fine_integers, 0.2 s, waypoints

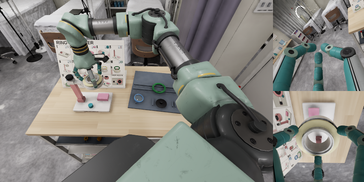R 558 -165 1004, 1 -1 -100, -32 95 -2, 87, tips 0 -53 147, 44 24 146, -45 24 147. L 256 475 1121, 96 -27 -10, -28 -94 -18, 12, tips 0 14 147, 12 -7 146, -13 -7 146. Base. Head -40 49. Camera 83 -49 1415, 50 -42 -75, -64 -77 0
55781,-16453,100411,-5119,30888,-216,8690,0,-5322,14660,4390,2436,14647,-4467,2444,14656,25575,47540,112126,22251,-5159,20718,1225,0,1419,14666,1173,-707,14646,-1256,-723,14638,0,0,0,-6974,8512

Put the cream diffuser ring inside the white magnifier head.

55711,-16406,100061,-5123,30888,-212,7194,0,-4581,14587,3194,1872,14494,-3266,1864,14489,25577,47553,112121,22252,-5158,20718,1247,0,1394,14712,1178,-719,14642,-1237,-701,14626,-4,-3,2,-6974,8512
